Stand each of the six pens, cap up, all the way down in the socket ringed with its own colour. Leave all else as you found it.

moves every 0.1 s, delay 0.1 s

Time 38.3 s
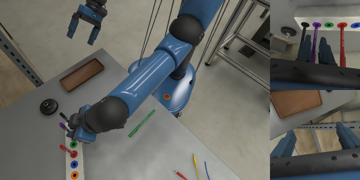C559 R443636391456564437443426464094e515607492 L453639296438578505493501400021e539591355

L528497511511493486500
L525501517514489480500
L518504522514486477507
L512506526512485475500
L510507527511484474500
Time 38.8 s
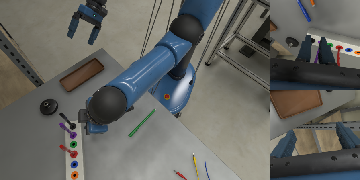C559 R443635391456564437443426464094e515607492 L464639304463592514516521404021e538591356

L509508527508483474500
L508510526505482475500
L506511523502482476500
L505512520500484477500
L504513515498487482500
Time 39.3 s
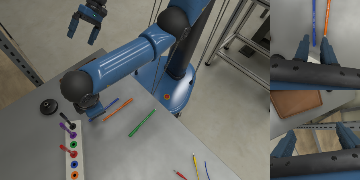C559 R443635391456564437443426464094e515607492 L468646319507598518559511420028e526585359

L503514510498489486500
L502512506499493492500
L501509502499498497500
L501505501
L501501500500500500500
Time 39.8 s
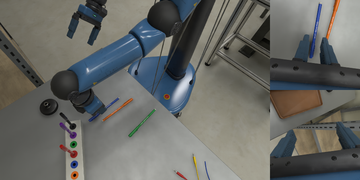C559 R443636391456564437443426464094e515607492 L469651322519597517568500426028e521582359

hold
L500500500
L500501500
L500506501
L500512501
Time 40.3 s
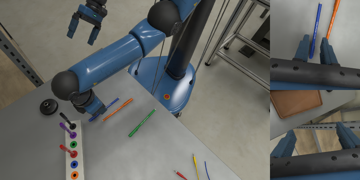C559 R443636391456564437443426464094e515607492 L470652322519597517568500427028e522582359

L501514501
L501513501
L501510501
L500507501
hold
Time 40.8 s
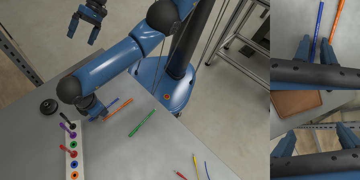C559 R443636391456564437443426464094e515607492 L470659323519597518568500427028e521581358

L500500500
L500500500500500500472
hold
hold
hold
hold
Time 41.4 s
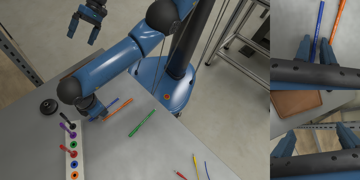C559 R443636391456564437443426464094e515607492 L470659323519597518568500427018e520580358

hold
hold
hold
L501492500500500501504
L500484498501501503500
L499476493504505511500
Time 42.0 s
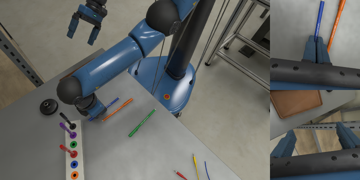C559 R443636391456564437443426464094e515607492 L470658323518597517568500426007e521582359

L498470487506509519500
L496469480506511525500
L494470474504512529500
L493472470501511532500
L492472468498509533500
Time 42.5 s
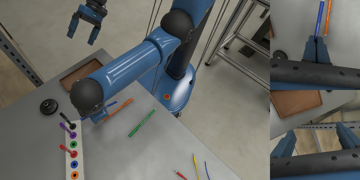C559 R443635391456564437443426464094e515607492 L468643314485596525549529418007e532588356

L491474466494507533500
L491475465491505532500
L490478464488502531500
L489482463485499530500
L488486464483496528500
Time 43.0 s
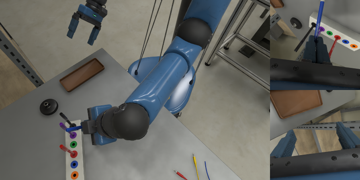C559 R443635391456564437443426464094e515607492 L463629295435573518516537408007e544590351

L488490465481492527500
L488495468480489524500
L489500472480487519500
L490506479484488513500
L491510488489491509500
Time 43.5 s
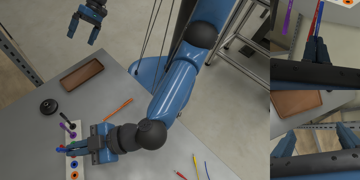C559 R443635391456564437443426464094e515607492 L456624275407534483520507402007e548593354

L493510494494494505500
L495509498
L497505499499499500500
hold
hold
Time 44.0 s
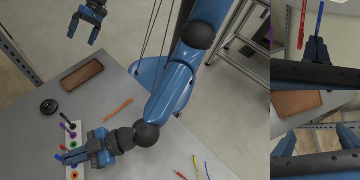C559 R443636391456564437443426464094e515607492 L453628272407526474527500404007e547593354

hold
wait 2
L499502501
L499504501
L500504501
L500504500
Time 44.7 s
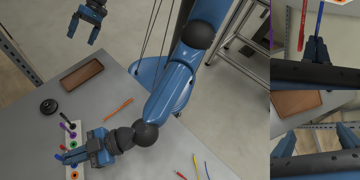C559 R443636391456564437443426464094e515607492 L453630272407526474527500404007e547593354

L500505500
L500505500
L500505500
L500505500
L500504500
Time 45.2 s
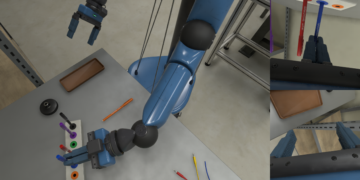C559 R443636391456564437443426464094e515607492 L453632272407526474527500404007e546592353

L500504500
L500504500
L500505500
L500505501
L500504501
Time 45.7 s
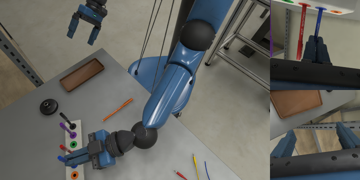C559 R443635391456564437443426464094e515607492 L453635272407526474527500404007e545591352

L500505500
L500505500
L501504500
L500504500
hold
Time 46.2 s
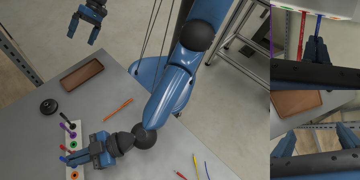C559 R443636391456564437443426464094e515607492 L453638273407526474527500404007e545590351

L500501500
hold
hold
L500501500500500499514
hold
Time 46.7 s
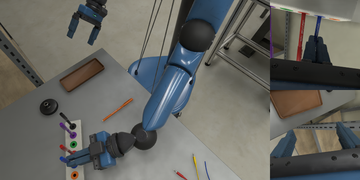C559 R443635391456564437443426464094e515607492 L453638272407526474527500404007e545590350

hold
hold
hold
L500499500
hold
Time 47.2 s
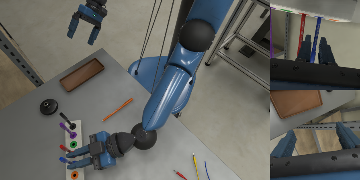C559 R443636391456564437443426464094e515607492 L453639272407527474527500404021e545590351

hold
hold
hold
L506498502
L514497505501502500500
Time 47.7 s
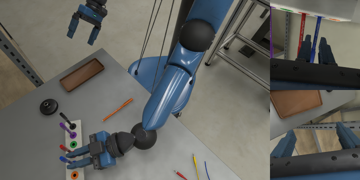C559 R443635391456564437443426464094e515607492 L453638273407527474527500404021e546591352

L527496511505509497500
L537495518510515492500
L542499525514518485500
L543502528516518479509
L541504528517513474500
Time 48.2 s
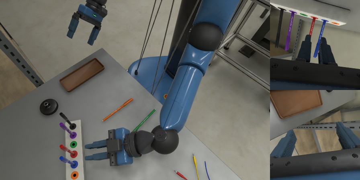C559 R443635391456564437443426464094e515607492 L468637280409540496509511401021e553595354

L537506527516507470500
L535506526514502468500
L533506525512497467500
L530507523509493467500
L527507522506489468500
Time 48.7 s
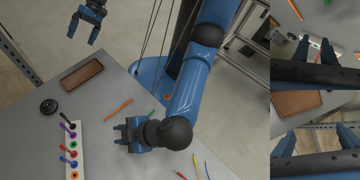C559 R443636391456564437443426464094e515607492 L489640295443580521514534407030e554596356

L525508520504486469500
L522509518502484470500
L519510515500482472500
L516511512498482474500
L511512509497484479500
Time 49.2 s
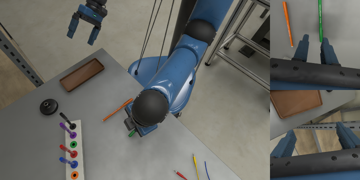C559 R443635391456564437443426464094e515607492 L502645305490598517556520419030e550598362

L507512506497487485500
L505512504498493491500
L502510502499497496500
L501506501
hold
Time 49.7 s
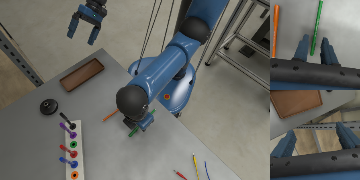C559 R443636391456564437443426464094e515607492 L506651308512598513573500432030e547598364

hold
hold
L500506500
L500512501
L501515501
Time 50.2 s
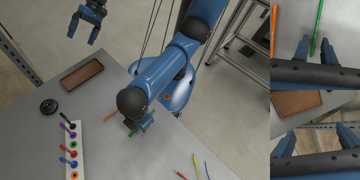C559 R443636391456564437443426464094e515607492 L506654308512598513573500432030e548598364

L501514501
L501511501
L500507501
L500503500
hold
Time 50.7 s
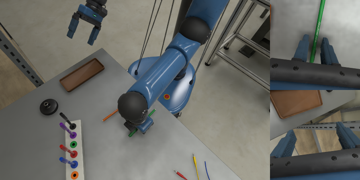C559 R443635391456564437443426464094e515607492 L507660309512598513573500432030e548598365

hold
L500500500500500500470
hold
hold
hold
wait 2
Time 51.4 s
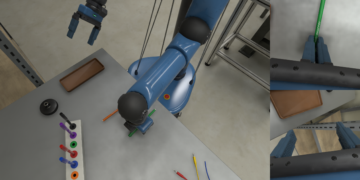C559 R443636391456564437443426464094e515607492 L506660309512598513573500432009e548598365

hold
hold
L500492500500501501504
L499483499501502503500
L494475497502508510500
L487470495504514518500
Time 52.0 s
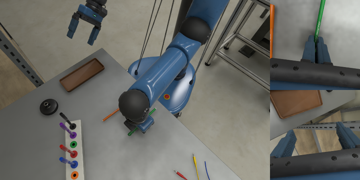C559 R443636391456564437443426464094e515607492 L505653308505599514569506428009e549598365

L481470492504517524500
L477471489502518527500
L473472488500518529500
L470472487498516530500
L468474487496513531500
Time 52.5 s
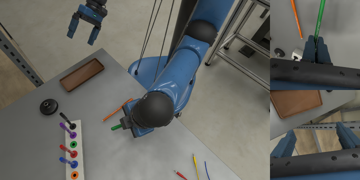C559 R443635391456564437443426464094e515607492 L492637302462590521530534411009e552597359

L466475486494511532500
L464476485492508532500
L463479484490505532500
L462484484487501531500
L461488485486497531500
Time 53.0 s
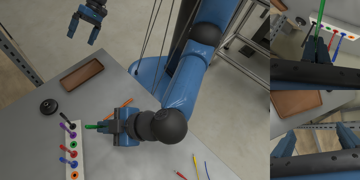C559 R443635391456564437443426464094e515607492 L472625293419557516498525403009e553596356

L462494486485493529500
L466500487486490525500
L474505491489489518500
L482509494492491512500
L489511497495494506500
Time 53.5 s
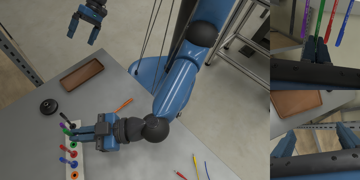C559 R443636391456564437443426464094e515607492 L456624288403522495506503400009e552597359

L493510499498497502500
L497506500
hold
hold
L500500501
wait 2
